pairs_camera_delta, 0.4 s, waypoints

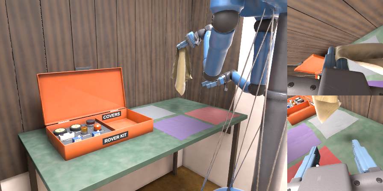R 465 -76 1569, -93 36 -3, -13 -24 96, 70. L 249 -342 1462, -80 36 48, 54 78 32, 6. Base. Camera 492, 1 -97 -24

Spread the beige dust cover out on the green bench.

R: position x=-2 y=-2 z=+1 rotation rx=+0.0 ry=+1.0 rz=+0.3 grip=-14 | L: position x=+0 y=-1 z=+13 rotation rx=+0.0 ry=-1.0 rz=-0.2 grip=-6 | base forward=+0 left=+0 turn_left=+0.0
